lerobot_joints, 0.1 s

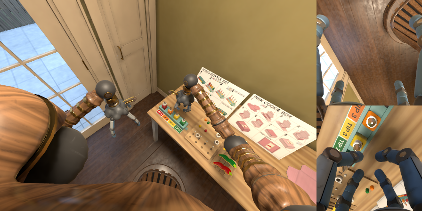R joints 21 37 -63 96 36 -110 93, 639 -10 167, 1 2 -100, 74 -67 -1, 41, tips 0 -30 179, 30 0 179, 0 31 179, -31 0 179. L joints -82 -52 77 147 58 -115 136, 365 340 268, -1 0 -100, 0 -100 0, 195, tips 0 110 179, 110 0 179, 0 -110 179, -110 0 179. Torso joints 523. Base. Camera 104 23 935, 53 16 -83, 29 -96 0
{"right_j1.pos": 20.8, "right_j2.pos": 37.5, "right_j3.pos": -62.8, "right_j4.pos": 95.7, "right_j5.pos": 35.6, "right_j6.pos": -109.7, "right_j7.pos": 92.6, "right_grip.pos": 21, "right_thumb_x.pos": 0.0, "right_thumb_y.pos": -30.4, "right_thumb_z.pos": 179.2, "right_index_x.pos": 30.5, "right_index_y.pos": 0.1, "right_index_z.pos": 178.9, "right_middle_x.pos": 0.3, "right_middle_y.pos": 30.7, "right_middle_z.pos": 179.1, "right_ring_x.pos": -30.7, "right_ring_y.pos": 0.1, "right_ring_z.pos": 179.0, "left_j1.pos": -81.5, "left_j2.pos": -51.7, "left_j3.pos": 77.4, "left_j4.pos": 147.1, "left_j5.pos": 58.0, "left_j6.pos": -115.3, "left_j7.pos": 135.7, "left_grip.pos": 100, "left_thumb_x.pos": 0.0, "left_thumb_y.pos": 109.8, "left_thumb_z.pos": 178.8, "left_index_x.pos": 109.8, "left_index_y.pos": 0.0, "left_index_z.pos": 178.8, "left_middle_x.pos": 0.0, "left_middle_y.pos": -109.8, "left_middle_z.pos": 178.8, "left_ring_x.pos": -109.8, "left_ring_y.pos": 0.0, "left_ring_z.pos": 178.8, "t1.pos": 522.7, "forward.pos": 0.0, "left.pos": 0.0, "turn_left.pos": 0.0}

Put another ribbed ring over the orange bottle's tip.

{"right_j1.pos": 29.9, "right_j2.pos": 36.6, "right_j3.pos": -67.9, "right_j4.pos": 100.3, "right_j5.pos": 37.1, "right_j6.pos": -110.9, "right_j7.pos": 77.6, "right_grip.pos": 21, "right_thumb_x.pos": 0.0, "right_thumb_y.pos": -30.4, "right_thumb_z.pos": 179.2, "right_index_x.pos": 30.3, "right_index_y.pos": 0.2, "right_index_z.pos": 178.8, "right_middle_x.pos": 0.2, "right_middle_y.pos": 30.6, "right_middle_z.pos": 179.1, "right_ring_x.pos": -30.9, "right_ring_y.pos": 0.2, "right_ring_z.pos": 179.0, "left_j1.pos": -81.6, "left_j2.pos": -51.7, "left_j3.pos": 77.4, "left_j4.pos": 147.0, "left_j5.pos": 58.0, "left_j6.pos": -115.3, "left_j7.pos": 135.7, "left_grip.pos": 100, "left_thumb_x.pos": 0.0, "left_thumb_y.pos": 109.8, "left_thumb_z.pos": 178.8, "left_index_x.pos": 109.8, "left_index_y.pos": 0.0, "left_index_z.pos": 178.8, "left_middle_x.pos": 0.0, "left_middle_y.pos": -109.8, "left_middle_z.pos": 178.8, "left_ring_x.pos": -109.8, "left_ring_y.pos": 0.0, "left_ring_z.pos": 178.8, "t1.pos": 522.9, "forward.pos": -0.2, "left.pos": 0.0, "turn_left.pos": 0.0}
